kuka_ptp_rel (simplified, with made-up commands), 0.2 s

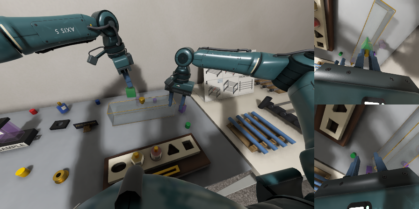R joints 102 41 -98 97 107 -89 -88, 457 -167 136, -12 9 -99, 60 80 0, 41. L joints 112 16 -101 71 -65 84 -22, 534 32 230, 4 -17 -99, 97 25 0, 14. Torso joints 412. Base. Camera 112 -15 460, 74 -14 -66, -18 -98 0

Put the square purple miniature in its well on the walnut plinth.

R: PTP_REL {A1 -0.55, A2 -0.01, A3 0.12, A4 -4.06, A5 -2.84, A6 -1.46, A7 -11.55}
L: PTP_REL {A1 -0.13, A2 0.24, A3 1.55, A4 3.65, A5 0.22, A6 0.21, A7 -4.34}
L: GRIP(0.3)
